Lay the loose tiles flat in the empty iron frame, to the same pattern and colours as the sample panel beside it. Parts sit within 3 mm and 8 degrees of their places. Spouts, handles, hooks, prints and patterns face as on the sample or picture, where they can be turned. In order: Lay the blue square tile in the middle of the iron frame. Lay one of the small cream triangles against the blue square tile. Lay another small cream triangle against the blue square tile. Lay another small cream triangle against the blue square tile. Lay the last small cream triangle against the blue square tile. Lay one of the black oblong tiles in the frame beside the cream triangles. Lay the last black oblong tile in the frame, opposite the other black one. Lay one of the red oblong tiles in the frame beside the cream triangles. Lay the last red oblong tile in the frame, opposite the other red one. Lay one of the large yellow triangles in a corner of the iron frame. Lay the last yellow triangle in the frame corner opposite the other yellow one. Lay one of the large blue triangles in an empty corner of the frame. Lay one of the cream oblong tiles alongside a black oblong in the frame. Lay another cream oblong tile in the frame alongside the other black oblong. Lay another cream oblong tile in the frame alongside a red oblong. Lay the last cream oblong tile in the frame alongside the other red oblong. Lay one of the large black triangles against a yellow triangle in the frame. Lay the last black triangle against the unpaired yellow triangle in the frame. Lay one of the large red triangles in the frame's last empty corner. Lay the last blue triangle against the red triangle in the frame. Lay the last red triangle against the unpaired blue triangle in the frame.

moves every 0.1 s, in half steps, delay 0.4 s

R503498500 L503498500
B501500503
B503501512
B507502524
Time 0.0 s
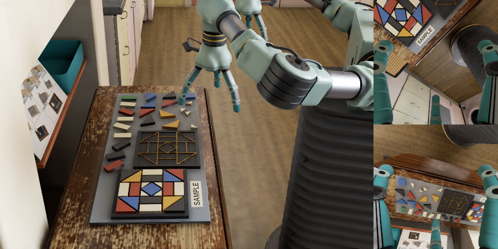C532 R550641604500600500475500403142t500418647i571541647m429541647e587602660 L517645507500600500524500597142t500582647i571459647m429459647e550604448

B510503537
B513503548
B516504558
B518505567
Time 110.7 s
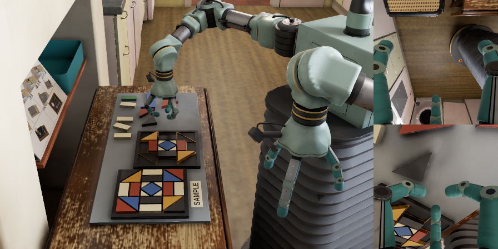C532 R480709599500600500599500513035t500474632i522512633m478513632e527632649 L552645416500600500449500586142t500582647i571459647m429459647e617604397

R464504632501508502500
R469510615501508502500
R475510589501506502500
R485510558
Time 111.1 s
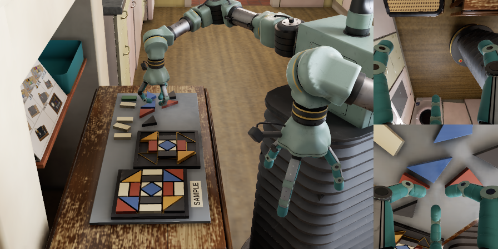C532 R472710624500600500600500507035t500474632i522512633m478513632e533631654 L552645416500600500449500586142t500582647i571459647m429459647e617604397

R492506530
R498502511
hold
hold
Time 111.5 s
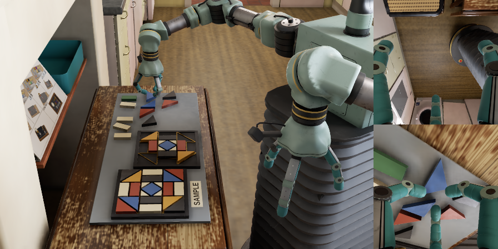C532 R467712641500600500600500502035t500474632i522512633m478513632e534631654 L552645416500600500449500586142t500582647i571459647m429459647e617604397

hold
hold
hold
R503496498
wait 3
R503502498
R503510498
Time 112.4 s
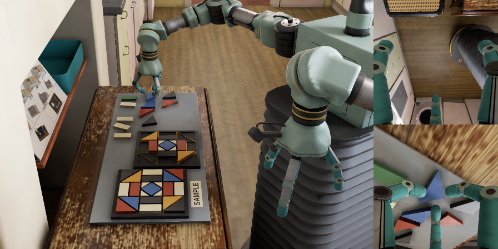C532 R467713643500600500600500503035t500474632i522512633m478513632e533631654 L552645416500600500449500586142t500582647i571459647m429459647e617604397

R503514498
R502512499
R503506500
R502502499
hold
R502498499
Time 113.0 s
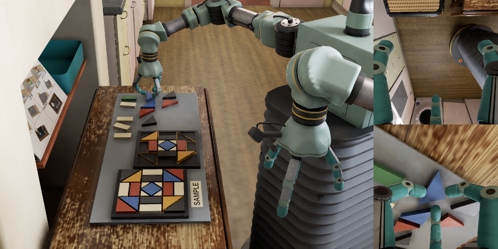C532 R467715642500600500600500503035t500474632i522512633m478513632e533632653 L552645416500600500449500586142t500582647i571459647m429459647e617604397

hold
hold
Rt500506500i496498500m504498500
hold
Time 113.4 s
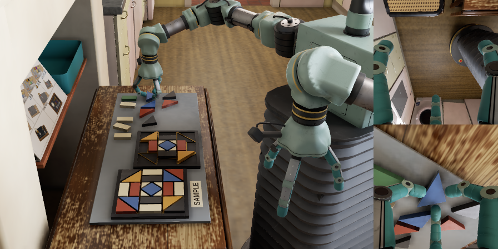C532 R467716642500600500600500503035t500474632i522512633m478513632e532632653 L552645416500600500449500586142t500582647i571459647m429459647e617604397

Ri496498500
Rt500498500i496498500m499500500
Rt500500499i497498498m502498498
Rt500502498i496498497m504497497
Rt500502499i498499498m504498498
hold
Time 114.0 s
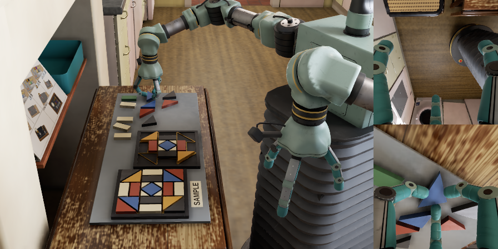C532 R467716642500600500600500503029t500479633i520511633m480512633e532632653 L552645416500600500449500586142t500582647i571459647m429459647e617604397

hold
R503492500
R502486499
R502476496
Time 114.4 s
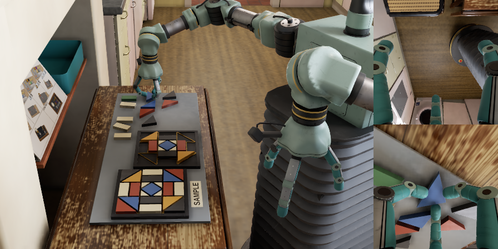C532 R467716642500600500600500503028t500478632i518511632m480512632e532632653 L552645416500600500449500586142t500582647i571459647m429459647e617604397

R503470490500498500500m503497499
R505466472500494500500t500503499i498498499
R506466449500488500500
R507466417500482500500t500503498i498498498m503497498
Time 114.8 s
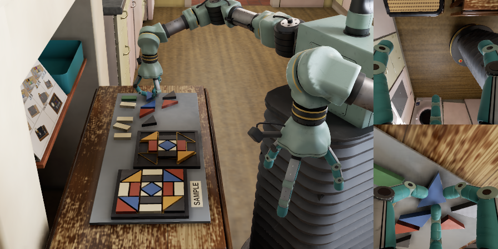C532 R467714642500600500600500503028t500477633i518511632m481512632e533631653 L552645416500600500449500586142t500582647i571459647m429459647e617604397

R508466391500478500500i498497498
R509474371500474500500
R510484363500472500500
R510494360500470500500t500504498m503496498
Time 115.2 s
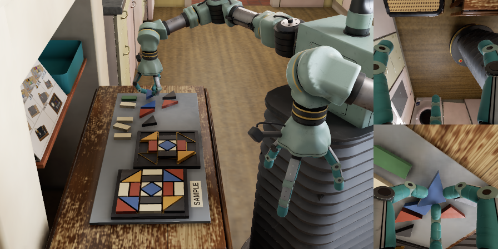C532 R467709635500600500600500509028t500477633i518511632m481511633e533631654 L552645416500600500449500586142t500582647i571459647m429459647e617604397

R512496359500470500500
R512496361500470500500
R512496361499470498500e431508438
R510496360499470498500
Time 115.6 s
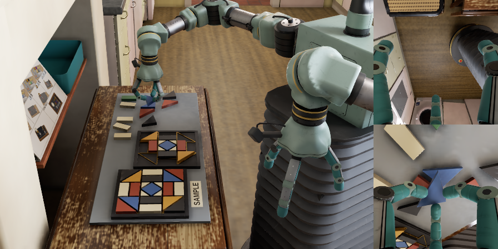C532 R469706614500600500597500523028t500477633i518510632m481511633e529631651 L552645416500600500449500586142t500582647i571459647m429459647e617604397

R510496360498470501500
R510496360498470501500
R510498360498470501500
R510500360500470500500
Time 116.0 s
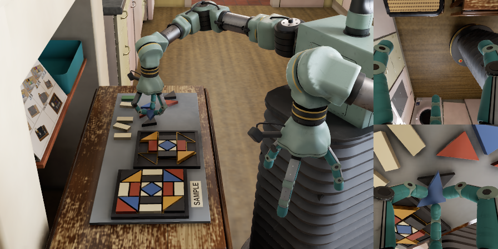C532 R470706586500600500590500543028t500477633i518510632m481511633e516634639 L552645416500600500449500586142t500582647i571459647m429459647e617604397

R510506363500470500500
R509508375500474500500
R509512395498478501500
R508512428498484501500
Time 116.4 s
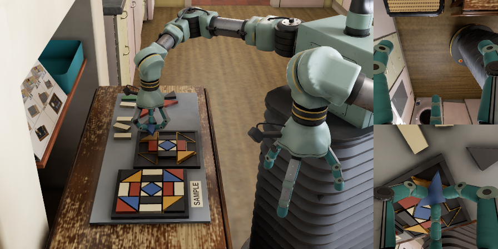C532 R472706561500600500581500559028t500477633i518510632m481511633e504636623 L552645416500600500449500586142t500582647i571459647m429459647e617604397

R506510457498490501500i499497499
R503504480
hold
hold
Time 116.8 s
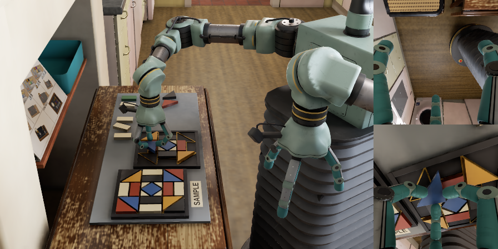C532 R473709541500600500571500570028t500477633i518510632m481511633e496638607 L552645416500600500449500586142t500582647i571459647m429459647e617604397

hold
hold
hold
R502498503
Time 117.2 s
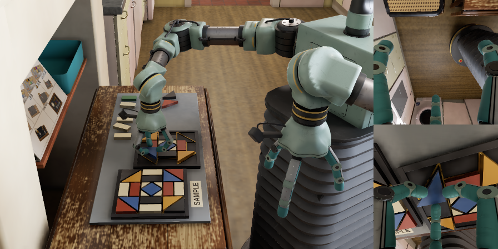C532 R474710539499600500570501571028t500477633i519510632m481511633e496639605 L552645416500600500449500586142t500582647i571459647m429459647e618604397

R501498504
hold
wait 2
R503500500
R503506500
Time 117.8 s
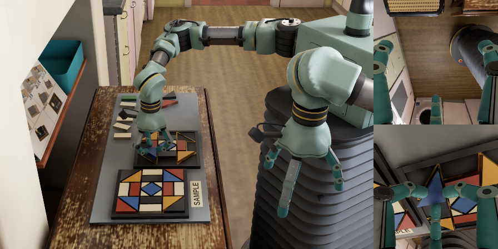C532 R473710539499600500570501571028t500477633i519510632m481511633e496639606 L552645416500600500449500586142t500582647i571459647m429459647e617604397

R503512500
R502514499
R500512500
R500508500
hold
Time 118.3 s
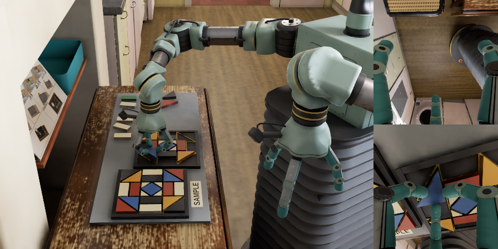C532 R474711539499600500570501571028t500477633i519510632m481511633e496640605 L552645416500600500449500586142t500582647i571459647m429459647e617604397

hold
hold
R503498500t500503498i499499499m502497498
Rt500501500i499500500m501499500
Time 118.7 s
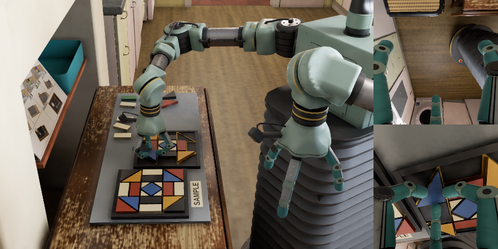C532 R473713539499600500570501571028t500477633i519510632m481511633e496641605 L552645416500600500449500586142t500582647i571459647m429459647e617604397

Rt500499500i501500500m499500500
Rt500497500i502501500m498501500
Rt500496500i504502500m496502500
Rt500495500i505504500m495503500
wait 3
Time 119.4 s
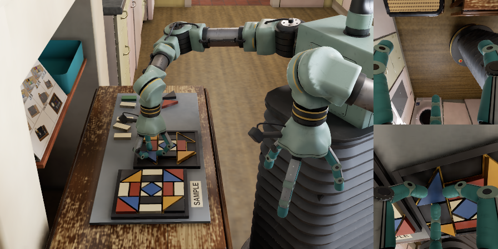C532 R473713539499600500570501571031t500475633i520510632m480511633e496641605 L552645416500600500449500586142t500582647i571459647m429459647e617604397

hold
Ri500501500
hold
R501496502
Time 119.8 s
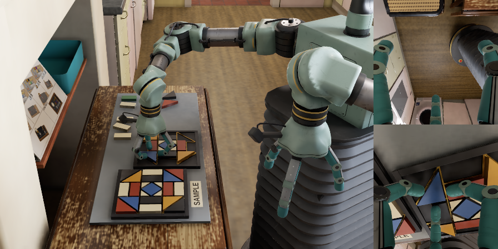C532 R473713539499600500570501571041t500471633i524514633m476514633e496641605 L552645416500600500449500586142t500582647i571459647m429459647e617604397

R500488503
R497480507
R487476519500504500500
R471478535500508500500
R449484559500516500500
R431492576500520500500
R420498591500524500500
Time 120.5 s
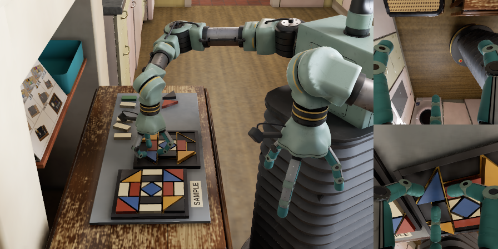C532 R473711540499600500570501571041t500471633i524514633m476514633e496640606 L552645416500600500449500586142t500582647i571459647m429459647e617604397

R417504594500524500500
R422508587500522500500
R433512575501518502500
R454512553501514502500
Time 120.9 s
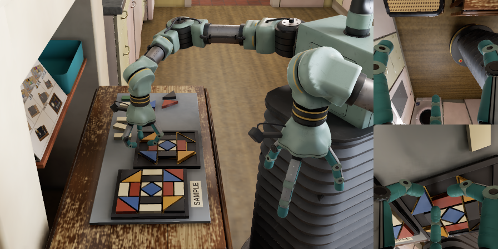C532 R461709552500600500578500563041t500471633i524514633m476514633e498638612 L552645416500600500449500586142t500582647i571459647m429459647e617604397

R474508533
R490504514
hold
hold
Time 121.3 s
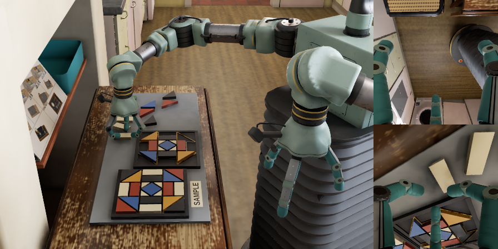C532 R449712566500600500585500553041t500471633i524514633m476514633e499639614 L552645416500600500449500586142t500582647i571459647m429459647e617604397

R502496499
hold
hold
R502504499
R502510499
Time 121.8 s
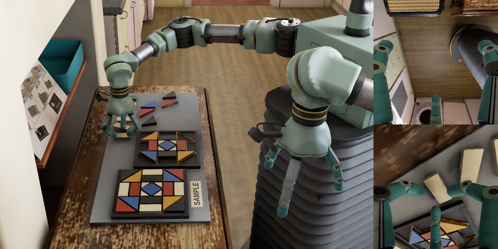C532 R447713568500600500586500552041t500471633i524514633m476514633e499639614 L552645416500600500449500586142t500582647i571459647m429459647e617604397

R503514500
R503512500
R503508500
R502504499
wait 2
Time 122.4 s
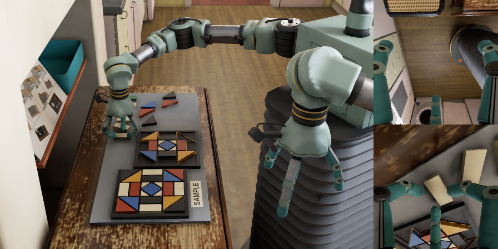C532 R447715568500600500586500552041t500471633i524514633m476514633e499640614 L552645416500600500449500586142t500582647i571459647m429459647e617604397

hold
Rt500505500i497498500m504498500
Rt500506500i496497500
Rm504498500
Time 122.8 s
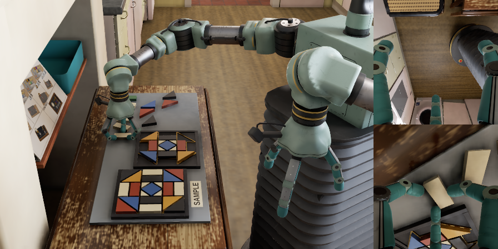C532 R447716567500600500586500552041t500471633i524514633m476514633e499641613 L552645416500600500449500586142t500582647i571459647m429459647e617604397

Rt500499500i500499500m504498500
Rm505498500
Ri500500499
Rt500500499i498500499m501500499
Rt500503498i495498498m503499497
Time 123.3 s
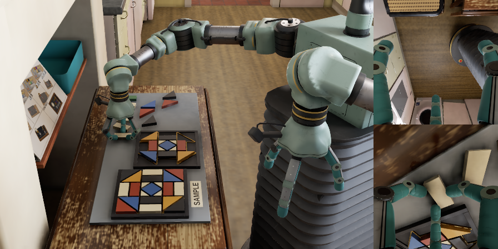C532 R447716567500600500586500552034t500475633i523513633m479512633e499641613 L552645416500600500449500586142t500582647i571459647m429459647e617604397

Rt500504498i494497497m504498496
Rt500503499i495497498m504499498
hold
Rm503500499
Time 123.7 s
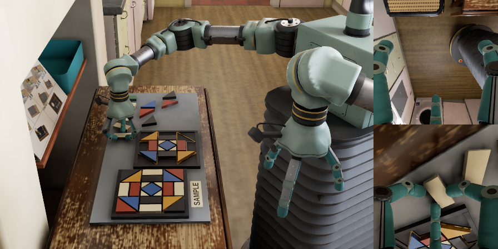C532 R447716568500600500586500552033t500474632i523513632m481510633e499641613 L552645416500600500449500586142t500582647i571459647m429459647e617604397

hold
hold
R503492500
R503488500
R504478499
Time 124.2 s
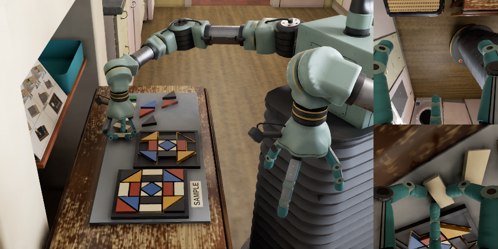C532 R447716568500600500586500552031t500476632i523513632m482508631e499641613 L552645416500600500449500586142t500582647i571459647m429459647e617604397

R510470493
R522466479
R539466465i496498498m502501499
R561466441
R580466423
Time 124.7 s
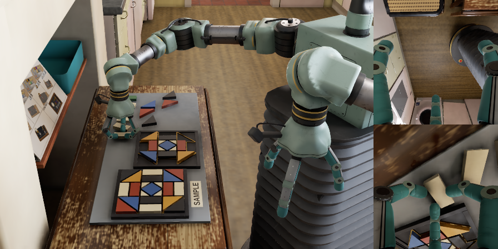C532 R447714567499600500586500552031t500476632i523513633m482508631e499639614 L552645416500600500449500586142t500582647i571459647m429459647e617604397

R594474408
R599484405
R602496402
R601506403500502497500e479512444
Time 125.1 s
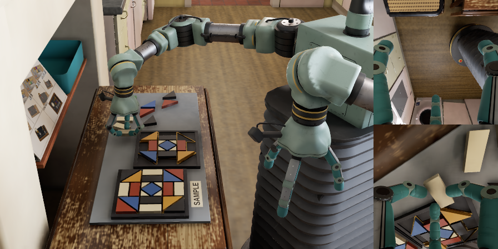C532 R454708560499600500586501552031t500476632i523513633m482509631e499637614 L552645416500600500449500586142t500582647i571459647m429459647e617604397

R592510412e480512441
R578514427
R556512448
R536510467
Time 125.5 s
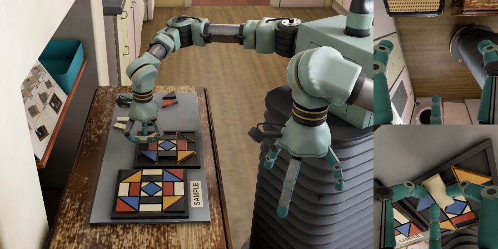C532 R472706543499600500586501552031t500476632i523513633m482509631e496638608 L552645416500600500449500586142t500582647i571459647m429459647e617604397

R517504486
hold
R501498502498500501500
hold
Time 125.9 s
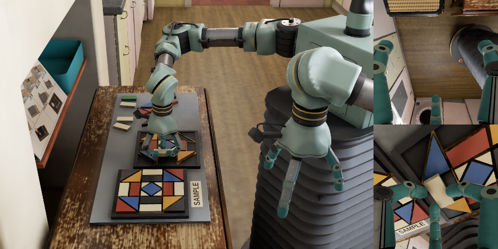C532 R485709531500600501586500551031t500476632i523513633m482509631e494641599 L552645416500600500449500586142t500582647i571459647m429459647e617604397

hold
R501502502
R501506502
R501512502
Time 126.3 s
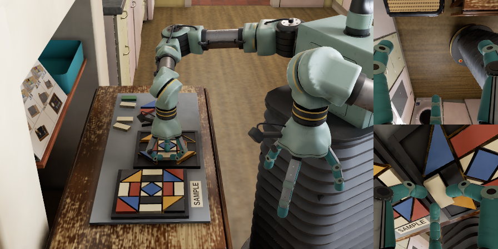C532 R486710530500600500586500551031t500476632i523513633m482509631e494641599 L552645416500600500449500586142t500582647i571459647m429459647e617604397

R503512500
R503512500
R503508500
R501504502
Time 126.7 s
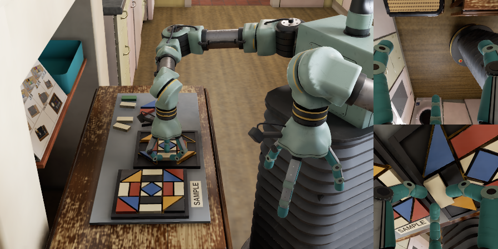C532 R486710530500600500586500551031t500476632i523513633m482509631e494642599 L552645416500600500449500586142t500582647i571459647m429459647e618604397

hold
hold
hold
Rt500500499m501501500
